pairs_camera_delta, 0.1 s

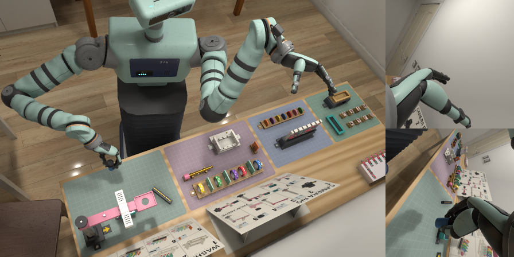R -312 137 1075, -13 80 58, 99 8 12, 15, tips 12 26 105, 17 54 105, 3 54 105. L 293 -93 690, 6 93 -36, -99 1 -13, 81, tips 13 10 103, 18 -89 104, 3 -89 105. Base. Camera 1172, 14 -48 -87

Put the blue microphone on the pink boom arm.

R: position x=+9 y=+0 z=-49 rotation rx=-1.1 ry=+2.8 rz=+5.2 grip=-15 thumb thumb_x=+1 thumb_y=+16 thumb_z=-5 index index_x=+0 index_y=-11 index_z=-4 middle middle_x=+0 middle_y=-6 middle_z=-2 | L: position x=+0 y=+0 z=+0 rotation rx=+0.0 ry=-0.1 rz=+0.1 | base forward=+0 left=+0 turn_left=+0.0
